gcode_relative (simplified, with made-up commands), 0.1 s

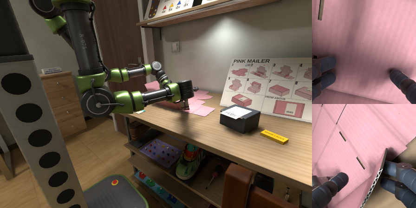R 534 -202 840, 51 36 -78, -45 -67 -60, 41, tips 0 -29 145, 12 30 147, -12 28 146. L 574 -28 799, 1 1 -100, 23 -97 -1, 69, tips 0 42 145, 12 -43 146, -12 -44 146. Base. Camera -88 -705 1147, 60 72 -36, 74 -66 -9

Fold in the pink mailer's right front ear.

T1 G91 G1 X9.2 Y6.0 Z5.1 A-0.5 B1.5 C3.3 S39.7
T2 G91 G1 X0.0 Y0.0 Z0.0 A0.0 B0.0 C0.0 S71.7
